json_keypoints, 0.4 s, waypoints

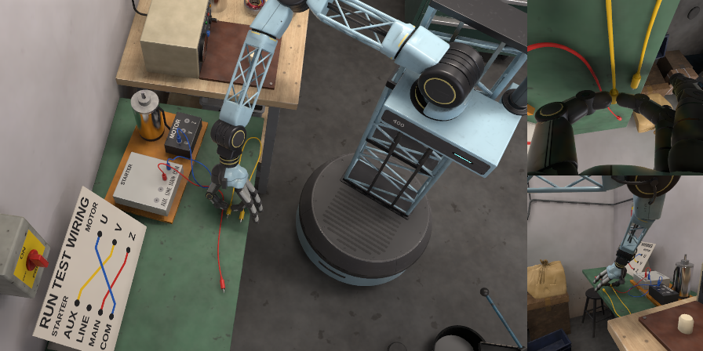R 554 -388 36, 42 31 -85, -36 92 16, 6, tips 0 -17 159, 30 94 177, 0 12 161, -30 94 177. Base. Camera 1131 -17 1690, -40 -19 -90, -53 84 6
{"arm": {"points": [503.5, -424.9, 138.6, 558.2, -399.5, 34.1, 549.1, -375.9, 38.2], "thumb": [0.0, -17.2, 158.6], "index": [30.3, 93.7, 177.1], "middle": [0.0, 11.8, 161.2], "ring": [-30.3, 93.8, 176.6]}, "base": [0.0, 0.0, 0.000]}

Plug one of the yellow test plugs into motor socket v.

{"arm": {"points": [490.7, -419.5, 207.7, 548.5, -399.4, 104.0, 548.9, -380.3, 109.9], "thumb": [0.0, -5.8, 152.2], "index": [30.3, 94.4, 176.1], "middle": [0.0, -6.3, 150.2], "ring": [-30.3, 93.6, 176.7]}, "base": [0.1, 0.0, 0.000]}
